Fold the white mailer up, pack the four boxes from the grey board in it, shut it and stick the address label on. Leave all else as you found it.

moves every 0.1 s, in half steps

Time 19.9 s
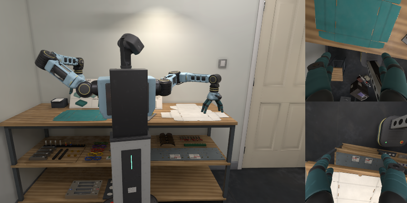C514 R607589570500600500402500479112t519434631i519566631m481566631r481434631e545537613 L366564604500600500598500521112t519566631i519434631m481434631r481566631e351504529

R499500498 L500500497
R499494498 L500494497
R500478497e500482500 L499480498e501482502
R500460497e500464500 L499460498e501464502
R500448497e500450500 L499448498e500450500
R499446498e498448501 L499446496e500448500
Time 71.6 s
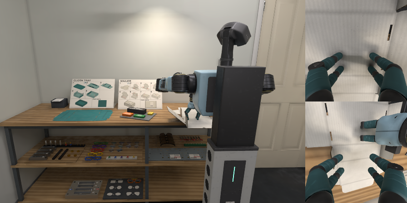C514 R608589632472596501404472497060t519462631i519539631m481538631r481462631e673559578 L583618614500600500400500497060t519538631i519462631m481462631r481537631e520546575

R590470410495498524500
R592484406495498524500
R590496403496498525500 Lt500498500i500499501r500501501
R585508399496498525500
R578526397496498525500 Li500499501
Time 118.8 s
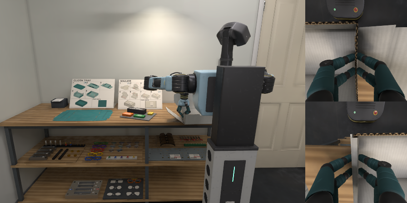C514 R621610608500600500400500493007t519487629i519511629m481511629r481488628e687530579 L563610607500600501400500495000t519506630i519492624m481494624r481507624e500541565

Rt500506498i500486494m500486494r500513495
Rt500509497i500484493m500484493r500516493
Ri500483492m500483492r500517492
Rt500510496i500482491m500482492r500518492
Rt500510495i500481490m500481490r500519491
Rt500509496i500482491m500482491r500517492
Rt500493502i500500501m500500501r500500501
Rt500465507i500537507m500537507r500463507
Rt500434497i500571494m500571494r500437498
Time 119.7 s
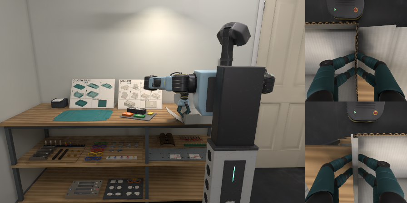C514 R621610608500600500400500493007t519486629i519510630m481510630r481488629e687530578 L563610607500600501400500495000t519506630i519492624m481494624r481507624e500541565

Rt500430485i500578484m500578484r500427487
Rt500453482i500551483m500551483r500448483
Rt500477485i500530482m500529482r500469482
Rt500488491i500514489m500514489r500483487
hold
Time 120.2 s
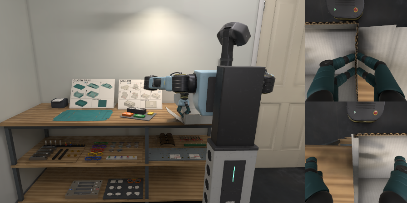C514 R621610608500600500400500493112t519409616i519590617m481590617r481411617e687530578 L563610607500600501400500495000t519506630i519492624m481494624r481507624e500541565

R499504498
R496530498
R492560496
R492566496e482526509
R496554498 Le500502500
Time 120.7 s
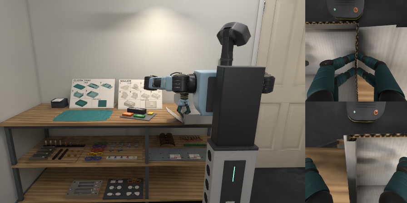C514 R620618607500600500400500493112t519405613i519594613m481595613r481406613e685534580 L563610607500600501400500495000t519506630i519492624m481494624r481507624e500541565

R497538500
R500532500
R500526497
hold
R503522498
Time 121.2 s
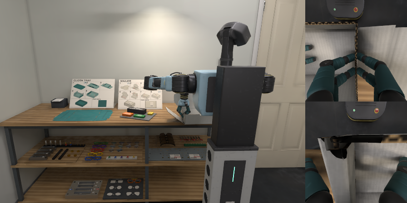C514 R620622608500600501400500493112t519405613i519594613m481595613r481406613e683535580 L563610606500600501400500495000t519506630i519492624m481494624r481507624e500541566

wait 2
L500506500t500494497i500506497m500508496r500492496
L500502500t500499500i500501500m500501500r500499500
L500500500t500502500i500498500m500498500r500502500
L500490500t500504500i500497500m500496500r500504500
L494456495500498500500t500515500i500489502m500489502r500511502
L484416492499496498500t500530500i500472505m500471505r500530505
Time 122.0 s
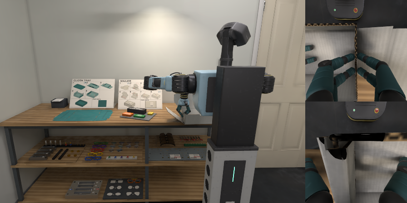C514 R620622608500600501400500493112t519405613i519594613m481595613r481406613e684535580 L563608606500600501400500495007t518511630i519488625m481489625r481512625e499540565

L463396488499496496500t500527501i500473506m500473506r500528506
L442398489500498493500i500481504m500481504r500519504
L419412488500500490500m500491501e433466438
L401430491499500488500e432474423
L388456491498500487500m500498500r500501500e431488412
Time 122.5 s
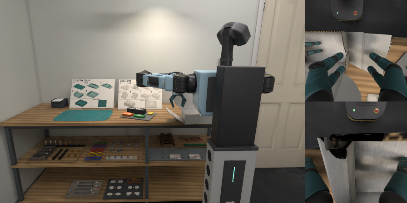C514 R620622608500600501400500493112t519405613i519594613m481595613r481406613e683535580 L549587603506600502400506493058t518538631i519463631m481464631r481537631e487533553

L380476493499500486500i500499500r500501500e439496406
L376494491499500486500
L377506492499500486500
L385528493499500486500m500499500
L401550494500500483500
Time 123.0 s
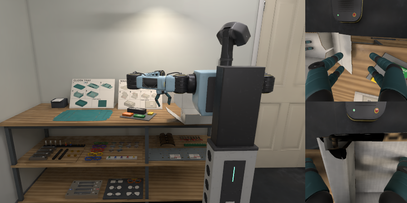C514 R620622608500600501400500493112t519405613i519594613m481595613r481406613e684535580 L522586600519598501402519493059t518538631i519463631m481463631r481537631e476533533

L435580496500500480500
L476598498500500477500
L530588503503498470500
L572560506504498465500
L589516506504498459500
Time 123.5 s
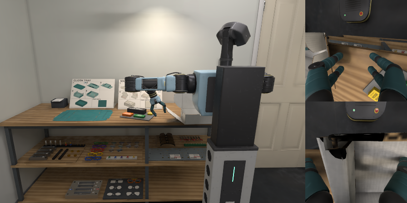C514 R619622608500600501400500493112t519405613i519594613m481595613r481406613e684535580 L519603600539592503408539493059t518538631i519463631m481462631r481538631e474537528

L590480503503500458500
L585458504504500455500
L584456505504500455500
L589476506502500456500e505504516
L598498507502500459500e510514527
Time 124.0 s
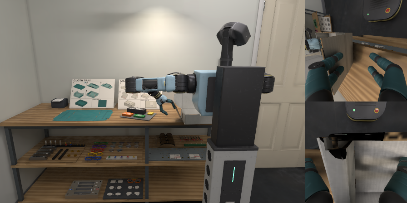C514 R620622608500600501400500493112t519405613i519594613m481595613r481406613e684535580 L538597601567574505426567495059t518538631i519463631m481462631r481538631e475539529

L605512507501500462500
L605516507502500466500
L600510503501500482500m500499501
L590504503500500500500
L566500501499500518500
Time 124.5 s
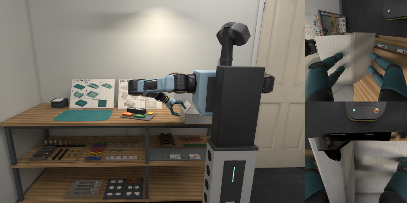C514 R619623608500600501400500493112t519405613i519595612m481595612r481406613e683535580 L559599603580560506440580496059t518538631i519463631m481464631r481538631e478544537

L543502500497500530500
L527504500498500537500e516474538
L523506500499500538500m500498500
L518506501497500540500
Ri500499501m500499501 L517506500497500540500
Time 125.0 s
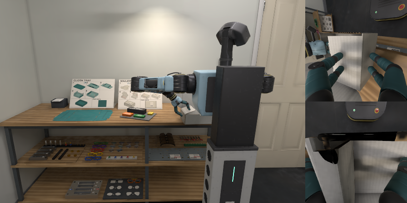C514 R619623608500600501400500493112t519405613i519595612m481595612r481406613e683535580 L565601603562578505422562494059t518538631i519463631m481462631r481538631e482539546

L517506500497500540500i500499501
L518508501498500541500
Ri500498501m500498501 L517510502498500544500
Ri500498502 L514514502498500547500
L513518500498500547500
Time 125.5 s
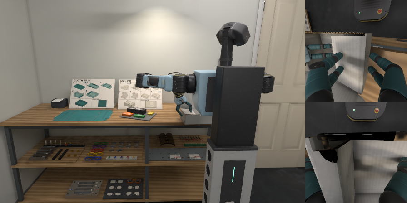C514 R619623608500600501400500493112t519405613i519594613m481594613r481406613e683535580 L567603604535594503407535493060t518538631i519462631m481461631r481538631e489535556

L513520500499500548500
L513520500499500548500
Ri500499501m500501499 L513518500498500547500e574480555
L510512500500500533500m500501500e557484540
hold
